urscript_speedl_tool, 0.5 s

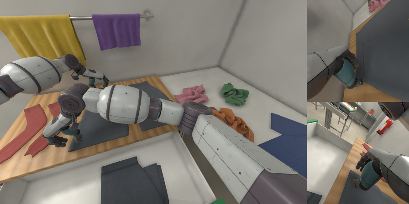R -378 468 253, -1 100 1, -97 -1 -24, 41, tips 22 27 153, 30 88 154, 6 88 154. L -396 473 686, -10 99 13, -81 0 -59, 40, tips 22 -28 153, 30 -88 154, 6 -89 155. Base. Head 0 42. Camera 672, 0 67 74, 100 0 0

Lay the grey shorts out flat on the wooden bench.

speedl(in_tool([0.003, -0.010, 0.033, 0.00, 0.00, 0.00]), a=5) # right
rq_move(170) # right
set_thumb([0.000, 0.000, 0.000]) # right
set_index([0.000, 0.000, 0.000]) # right
set_middle([0.000, 0.000, 0.000]) # right
speedl(in_tool([0.007, 0.001, 0.033, 0.00, 0.00, 0.00]), a=5) # left
rq_move(170) # left
set_thumb([0.000, 0.000, 0.000]) # left
set_index([0.000, 0.000, 0.000]) # left
set_middle([0.000, 0.000, 0.000]) # left
set_base([0.000, 0.000, 0.000])
set_head([0.00, 0.00])
